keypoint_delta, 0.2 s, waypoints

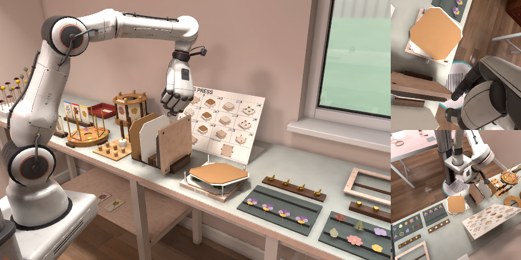R -110 384 1115, -53 78 32, 35 55 -76, 8, tips 21 46 176, 22 87 178, 9 62 105, -14 57 93, -30 56 84. Base. Camera 664, -1 39 92, 100 2 0

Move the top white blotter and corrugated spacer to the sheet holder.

R530525428502458555492468560t500500500i500499499m500500500r500500500l500500500 B500501500
